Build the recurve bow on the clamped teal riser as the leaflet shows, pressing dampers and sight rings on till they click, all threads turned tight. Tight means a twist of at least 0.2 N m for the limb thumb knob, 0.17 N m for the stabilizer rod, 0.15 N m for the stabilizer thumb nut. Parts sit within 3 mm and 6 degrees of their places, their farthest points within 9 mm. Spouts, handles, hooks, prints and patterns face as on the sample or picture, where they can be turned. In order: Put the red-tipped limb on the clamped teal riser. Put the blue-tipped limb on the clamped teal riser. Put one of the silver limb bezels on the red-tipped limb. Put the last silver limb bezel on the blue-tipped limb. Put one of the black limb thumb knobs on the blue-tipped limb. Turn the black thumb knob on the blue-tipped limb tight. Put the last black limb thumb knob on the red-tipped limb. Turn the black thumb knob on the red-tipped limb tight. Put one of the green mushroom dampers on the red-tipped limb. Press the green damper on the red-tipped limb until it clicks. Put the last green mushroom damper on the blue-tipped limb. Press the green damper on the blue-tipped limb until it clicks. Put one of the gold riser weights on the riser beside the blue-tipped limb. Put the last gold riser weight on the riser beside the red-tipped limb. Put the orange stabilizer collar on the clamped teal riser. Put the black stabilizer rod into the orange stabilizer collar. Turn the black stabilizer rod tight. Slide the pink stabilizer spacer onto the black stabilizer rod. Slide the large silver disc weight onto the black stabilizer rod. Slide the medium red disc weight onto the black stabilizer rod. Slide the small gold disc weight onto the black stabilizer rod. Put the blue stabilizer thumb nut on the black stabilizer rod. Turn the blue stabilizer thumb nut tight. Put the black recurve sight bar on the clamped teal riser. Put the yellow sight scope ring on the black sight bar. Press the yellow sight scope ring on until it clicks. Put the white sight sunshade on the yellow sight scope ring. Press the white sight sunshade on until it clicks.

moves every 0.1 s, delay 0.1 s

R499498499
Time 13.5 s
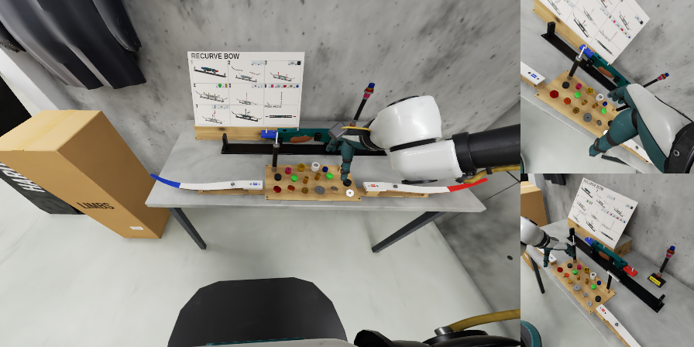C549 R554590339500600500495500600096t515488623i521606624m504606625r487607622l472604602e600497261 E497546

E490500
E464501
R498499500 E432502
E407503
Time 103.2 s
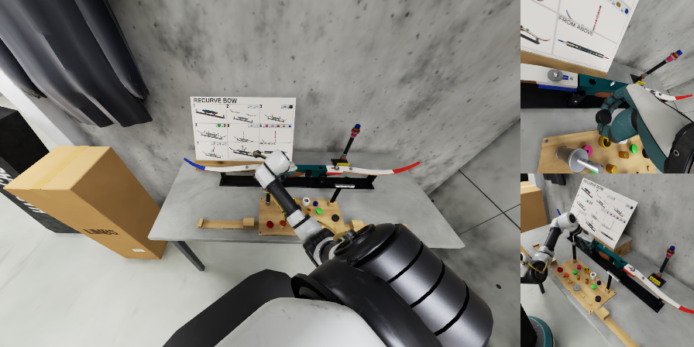C547 R523653389498600501551500586024t516527624i524566625m507566626r490542556l478541551e543627296 E466547

R459488539501485499500
R460493534501487498500
R464497528501488499500
R473501520501491499500
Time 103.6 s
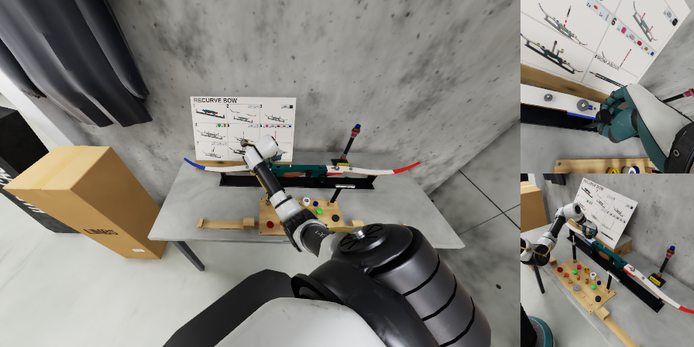C547 R508648406500600501531499595024t516527624i524566625m507566626r490543556l478541551e528620308 E466547

R485505510
R492507503501498500500
hold
hold
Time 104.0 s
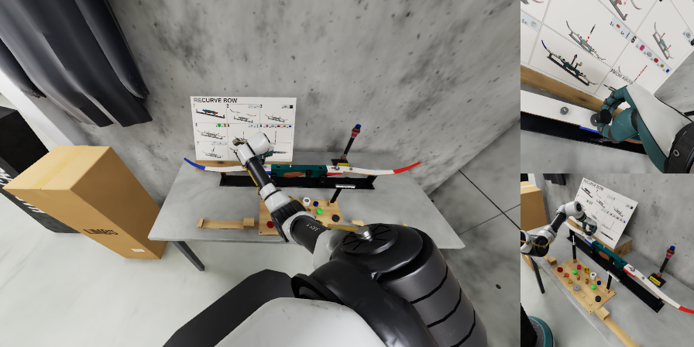C547 R501650412501600502523498597024t516527624i524566625m507566626r490543556l478541551e521616311 E466547

hold
R500501498
R501504498
R501506498
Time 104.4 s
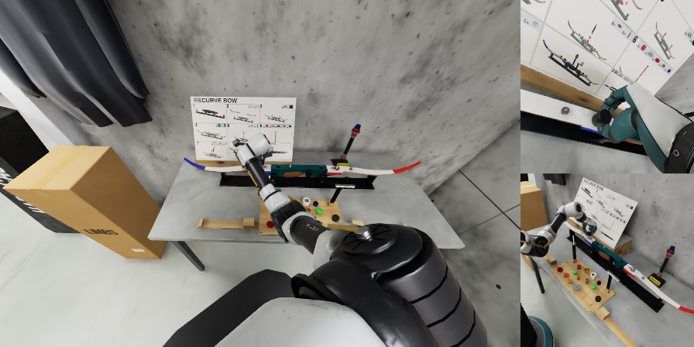C547 R501651412500600502522498597024t516527624i524566625m507566626r490543556l478541551e521617311 E466547

R500505498
R500504498
R500503498
hold
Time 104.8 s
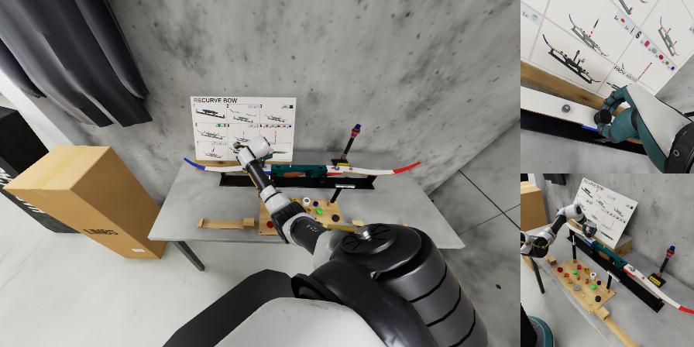C547 R501654411500600502522498597024t516527624i524566626m507566626r490543556l478541551e521617311 E466547

R499499498
hold
hold
R499499498500507500500t502519494i498489497m499490496
R499499498500514500500t502520494
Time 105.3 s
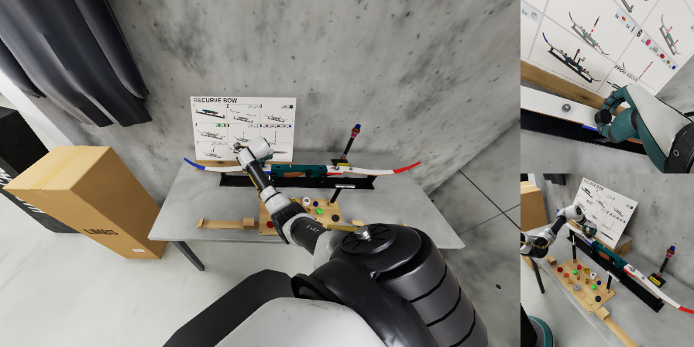C547 R501654411500600502523498597024t516528624i524567626m507566626r490543556l478541551e521617310 E466547

R499499498500523500500
R499499498500529500500r500501500
R499499498500532500500
R499498498500531499500
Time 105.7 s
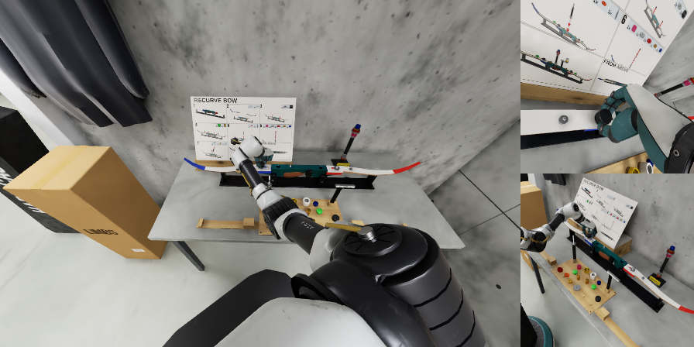C547 R501655412501600502559498581023t515528624i524567626m506566626r490543556l478541551e513612314 E466547

R499498498500527499500
R500498498500520500500t502515496i499491498m500492497
R500498498500511500500t501505499i500497499m500497499
Rt500499500i500501500m500501500
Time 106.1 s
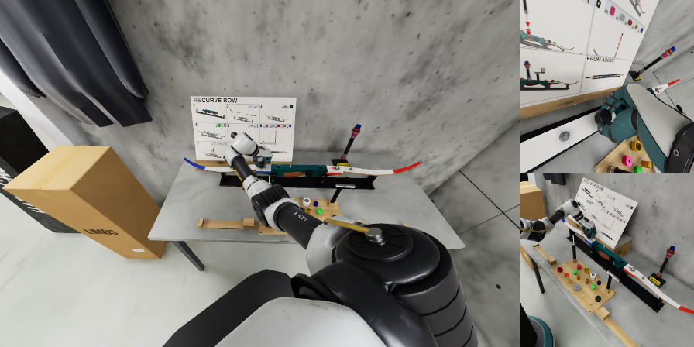C547 R501654411502600502580498560024t515527624i524567626m506566626r490543556l478541551e507605318 E466547

Rt500497500i500503500m500503500
Rt500495500i499505500m500505500
Rt500492500i499507500m500508500r500498503l500500503
Rt500495500m500505499r500499503l500499503
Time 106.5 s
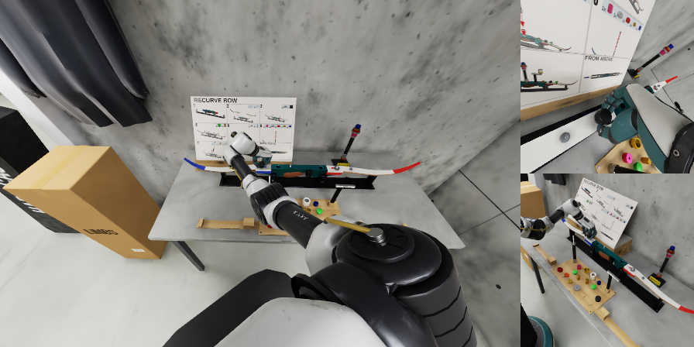C547 R501655411502600501580498560033t515523624i524571626m506571626r490543556l478541551e506605319 E466547

Ri500502499r500498506l501498505
R501498498i500499500r500499504l500499503
R510498494499500501500
R518498493499500502500r500500502l500500502
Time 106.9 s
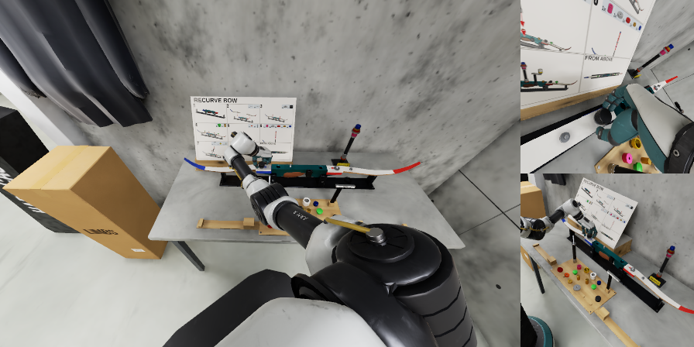C547 R501655411502600501580498560040t515519624i523575625m506574625r490541562l478540556e506605318 E466547

R511498504r500500502
R496498519500499501500r500500502
R481497520500498500500r500500502l501500502
R472497513500497500500
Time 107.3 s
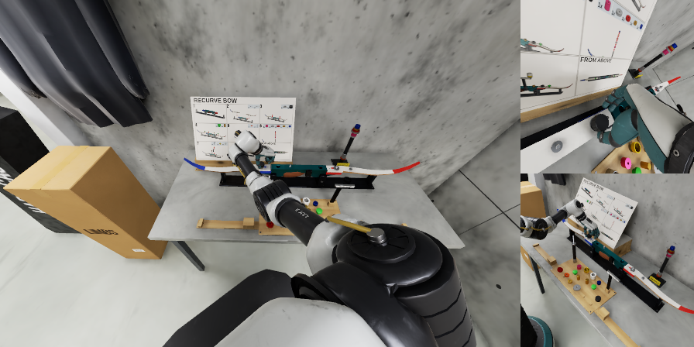C547 R503655415500600500579500561047t509513624i523574626m506574625r490541564l478540558e508604321 E466547

R476498498500497500500t506507500
R488498483501498500500t501502500r500499501
R501498474501498500500
R514498473500498500500
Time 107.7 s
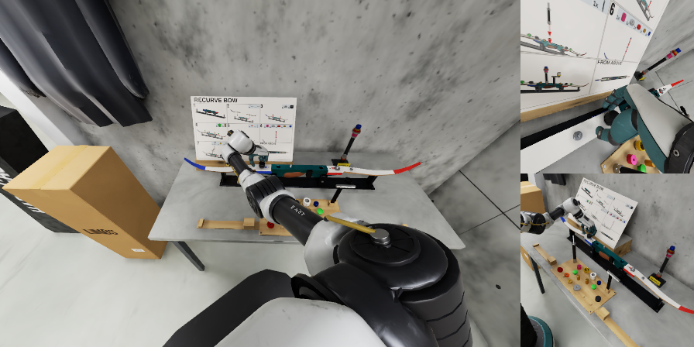C547 R496655413500600501577500564041t516520624i523574626m507578625r490540566l479540559e504600321 E466547

R524499477499498500500m499493499
R525499491499497500500i499496499m500492499
R517499509500497500500i499495499m500498500
R501498525500498500500
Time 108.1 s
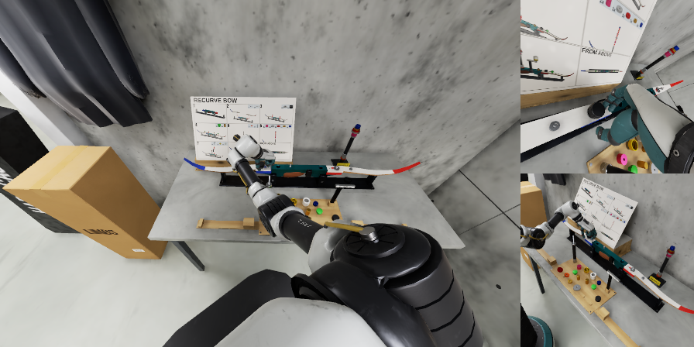C547 R504655408500600500574500567039t515520624i524574625m506573625r490540566l479540559e511612314 E466547

R486499527500498500500m500501500l500499500
R475498517500497500500i500501500
R473497503501497500500t505506500
R483498485
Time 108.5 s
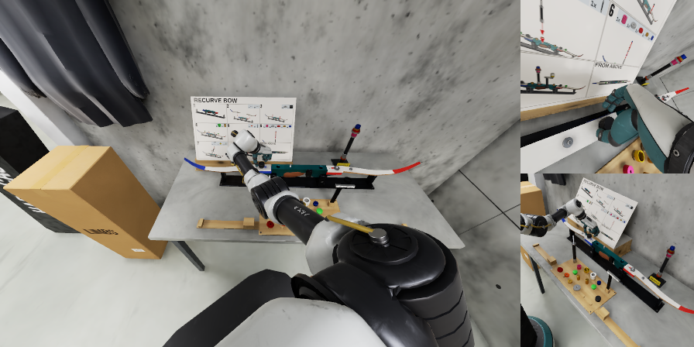C547 R497655416500600500571500570041t515519624i524574625m506574625r490540566l479539559e505600321 E466547

R499498473501498500500t501501500
R516498471500497500500
R526499478499497500500
R525500494499498500500i499496500m499492499
